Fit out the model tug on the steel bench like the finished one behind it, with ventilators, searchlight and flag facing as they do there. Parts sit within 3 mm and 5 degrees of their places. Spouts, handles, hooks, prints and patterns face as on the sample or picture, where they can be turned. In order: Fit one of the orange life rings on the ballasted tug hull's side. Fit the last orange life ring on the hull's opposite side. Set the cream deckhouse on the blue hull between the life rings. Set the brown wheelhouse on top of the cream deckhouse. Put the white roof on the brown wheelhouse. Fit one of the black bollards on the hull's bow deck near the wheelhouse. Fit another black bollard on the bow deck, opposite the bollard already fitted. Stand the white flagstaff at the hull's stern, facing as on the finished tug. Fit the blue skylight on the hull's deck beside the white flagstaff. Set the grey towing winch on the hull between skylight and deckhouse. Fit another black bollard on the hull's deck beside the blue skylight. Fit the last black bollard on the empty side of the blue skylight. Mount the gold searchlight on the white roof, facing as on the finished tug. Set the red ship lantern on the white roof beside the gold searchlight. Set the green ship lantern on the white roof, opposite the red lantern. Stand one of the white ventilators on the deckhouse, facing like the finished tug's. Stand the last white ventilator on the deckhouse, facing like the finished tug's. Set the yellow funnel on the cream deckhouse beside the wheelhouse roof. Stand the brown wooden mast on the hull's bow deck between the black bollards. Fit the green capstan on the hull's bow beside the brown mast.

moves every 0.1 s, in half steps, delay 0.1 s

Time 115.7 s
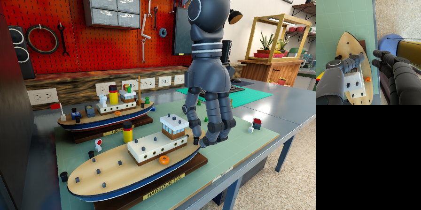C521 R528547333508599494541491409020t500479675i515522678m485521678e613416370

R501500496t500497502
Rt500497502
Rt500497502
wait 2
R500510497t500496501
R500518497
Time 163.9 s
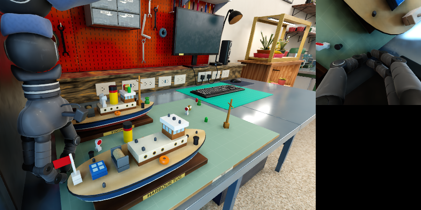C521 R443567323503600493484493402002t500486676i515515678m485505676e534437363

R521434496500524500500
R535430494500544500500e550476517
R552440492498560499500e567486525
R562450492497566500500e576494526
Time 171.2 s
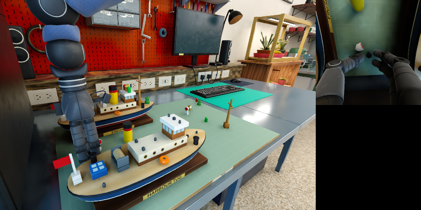C521 R451569342507600496551493414022t500477676i515522678m485521678e539430364

Rt500504500i500495500m500496500
hold
Rt500504500i500495500
Rt500504500i500495500m500496500
Rt500504500i500495500m500496500
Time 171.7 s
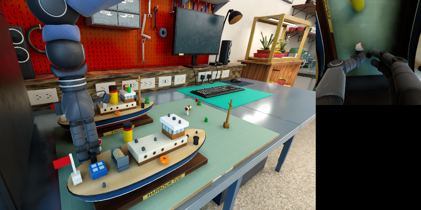C521 R451569342507600496551493414014t500481676i515517678m485517678e540430364

Rt500504500i500495500m500496500
Rt500499500i500500499m500496500
Ri500500499m500496500
Rm500496500
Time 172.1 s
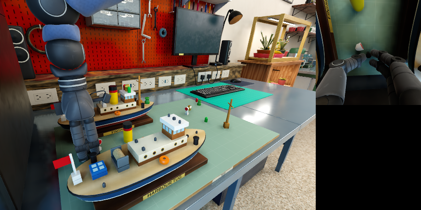C521 R451569342507600496551493414009t500482677i515515678m485513678e540430364

Rm500496500
Rm500496500
Rt500502500i500499500m500500499
Rt500505499i500496499m500499499
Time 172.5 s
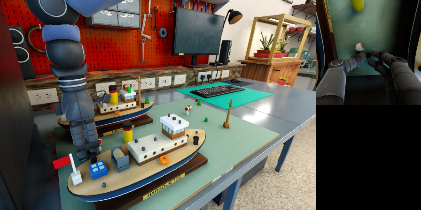C521 R451569342507600496551493414008t500481676i515515678m485508678e540430364

Rt500507497i500495498m500498498
Rt500505498
Rt500505498i500494498m500497499
Ri500493498
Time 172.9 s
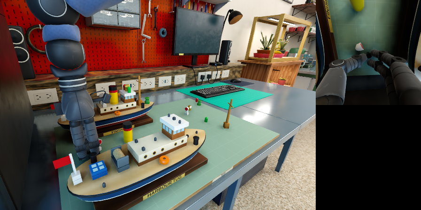C521 R451569342507600496551493414004t500485675i515515678m485507676e540430364

hold
hold
R500490497
R500480497
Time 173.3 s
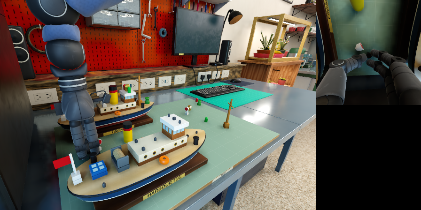C521 R451569342507600496551493414003t500485675i515515678m485505676e540430364

R502464494
R507450488501498498500
R513434474501488498500
R519424459500476500500
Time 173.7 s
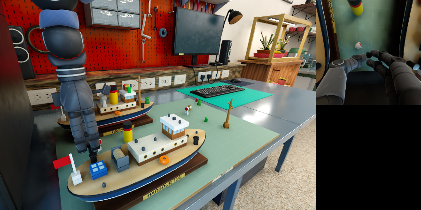C521 R453561341507600496552493415003t500485675i515515678m485505676e541426364

R529426447500458500500e514432483
R535432439500442497500
R536438434500434497500
R537446433500432497500
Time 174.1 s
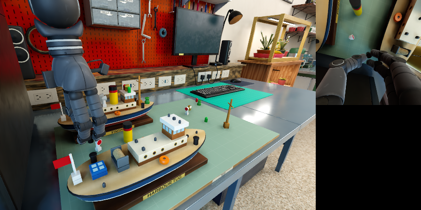C521 R459546330508600499577493437003t500485675i515515678m485505676e544412360

R539450431498430499500
R540456430498432499500e507444475
R541464428500438497500
R542476426500446497500
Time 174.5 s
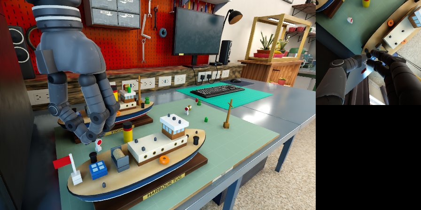C521 R467537316508600503598493480003t500485675i515515678m485505676e546399355

R536498434500462497500
R529518447498476499500
R521538463498488499500
R513548477e480532510
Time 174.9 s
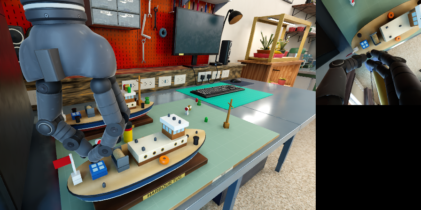C521 R475538304507600505600492506003t500485675i515515678m485505676e545395352

R505544487e481530508
R501530493500500500500t500503499i500492497e489522507
R501520496
R500512497
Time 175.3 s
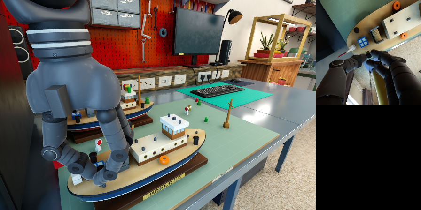C521 R476546302508600505599492507003t500485676i515514678m485505676e541400353

R498504499
hold
R500498497
hold
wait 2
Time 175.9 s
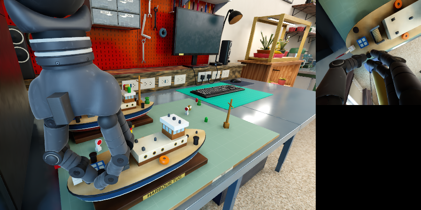C521 R476547302508600505599492507003t500484676i515514678m485505676e540402354

hold
R500500497
hold
R500502497
R501502498501498498500
R501504498
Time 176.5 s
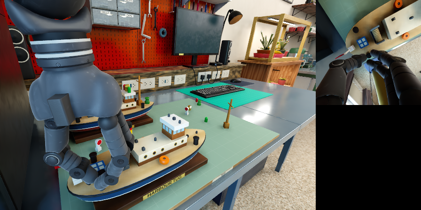C521 R476548302508600505599492507003t500484676i515514678m485505676e540402354

R500504497
R498506496
R500508497
R500508497
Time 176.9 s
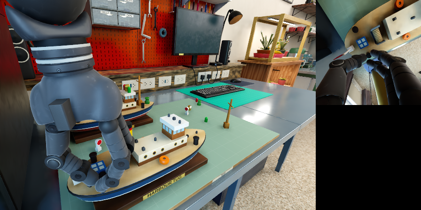C521 R476550302508600505599491507003t500484676i515514678m485505676e539403354

R500510497
R498510496
R500510497
R500508497
